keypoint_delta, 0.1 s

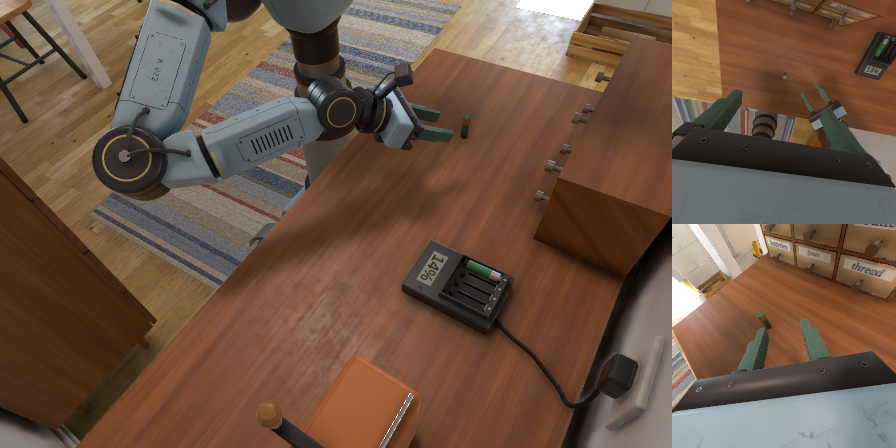R 121 545 616, 83 50 24, 28 1 -96, 45. L 223 300 675, 0 100 0, -57 0 -82, 110. Camera 640, -8 79 60, 99 11 0

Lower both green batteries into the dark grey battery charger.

R500527513499474523511475527 L500500500
